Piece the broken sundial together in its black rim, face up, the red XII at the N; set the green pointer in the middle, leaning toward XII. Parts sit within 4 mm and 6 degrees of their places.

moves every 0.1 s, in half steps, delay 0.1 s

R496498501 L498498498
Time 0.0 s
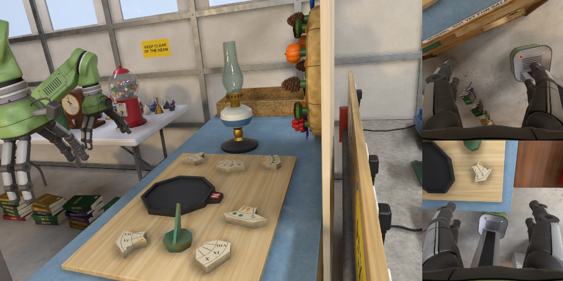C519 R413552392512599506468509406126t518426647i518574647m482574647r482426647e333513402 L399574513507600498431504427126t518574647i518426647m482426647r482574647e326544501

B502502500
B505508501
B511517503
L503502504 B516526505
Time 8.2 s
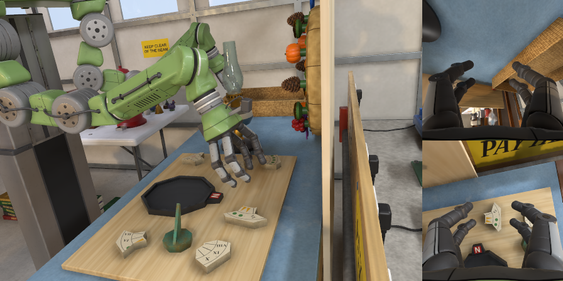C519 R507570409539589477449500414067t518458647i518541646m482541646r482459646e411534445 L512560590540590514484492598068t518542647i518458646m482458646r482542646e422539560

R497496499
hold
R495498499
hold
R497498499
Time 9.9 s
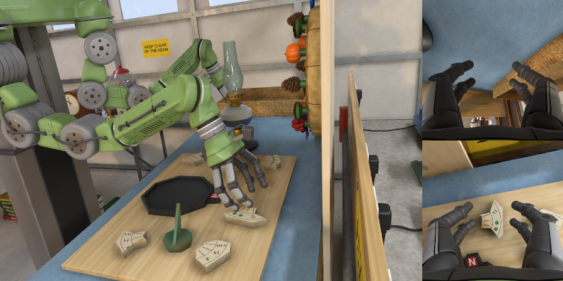C519 R507585409539589477449500414067t518458647i518541646m482541646r482459646e412551445 L512574589540590514484492598068t518542647i518458646m482458646r482542646e422554559

hold
R498506501
R498512501
R498522501
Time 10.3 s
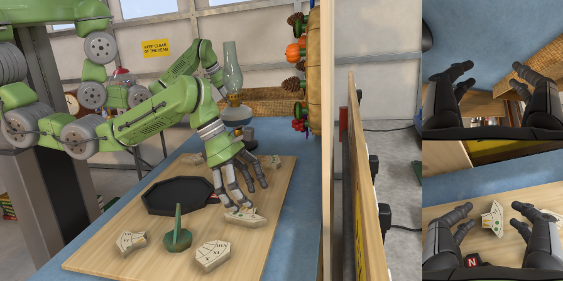C519 R507586409539589477449500414067t518458647i518541646m482541646r482459646e412551445 L512575589540590514484492598068t518542647i518458646m482458646r482542646e422554559

R498530501
R498534501
R497532499t500503500i500497500m500497500r500503500
R497526499t500508500i500492500m500492500r500508500
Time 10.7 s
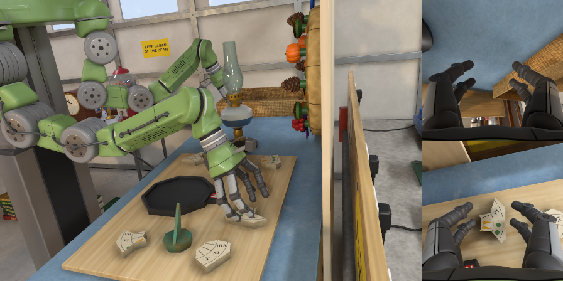C519 R507592409539589477449500414067t518458647i518541646m482541646r482459646e411553445 L512575589540590514484492598068t518542647i518458646m482458646r482542646e422554559

R497516499t500512500i500488500m500488500r500512500
Rt500512500i500488500m500488500r500512500
Rt500512500i500488500m500488500r500512500
Rt500505500i500496500m500499500r500501500
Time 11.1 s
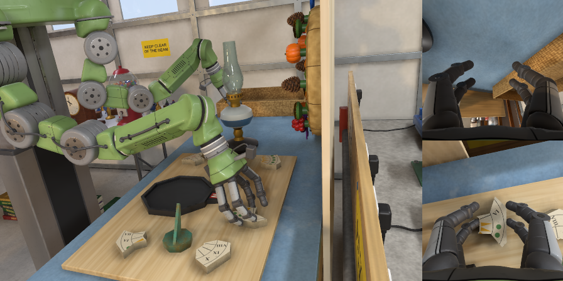C519 R507595409539589477449500414043t518471647i518530647m482533647r482467647e410555446 L512575589540590514484492598068t518542647i518458646m482458646r482542646e422554559

Rt500502499i500496499m500492498r500508498
Rt500505497i500489496m500483495r500517495
R497500499t500512495i500480493m500474492r500526492
Rt500512496m500473492r500527492
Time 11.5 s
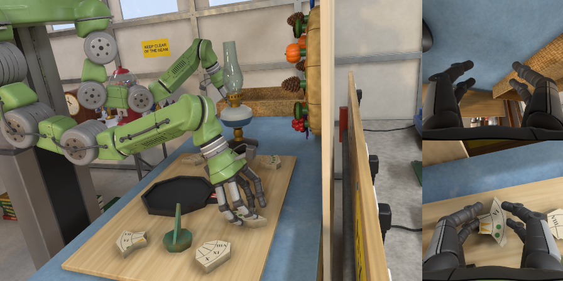C519 R507595409539589477449500414026t518478645i518520644m482532646r482468647e410555446 L512575589540590514484492598068t518542647i518458646m482458646r482542646e422554559

Rt500507497i500490496m500474492
Rt500502499i500497499
Ri500500501
Rt500499501i500501501
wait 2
R497492499
R496484500
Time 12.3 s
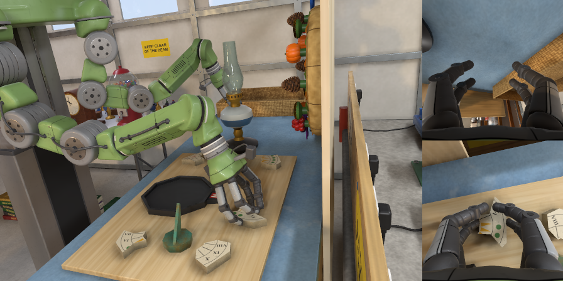C519 R507595409539589477449500414005t518486642i518508640m482532646r482468646e410555446 L512575589540590514484492598068t518542647i518458646m482458646r482542646e422554559

R490466503500502500500
R477452509500506500500
R453450523500514500500
R426460537500524500500
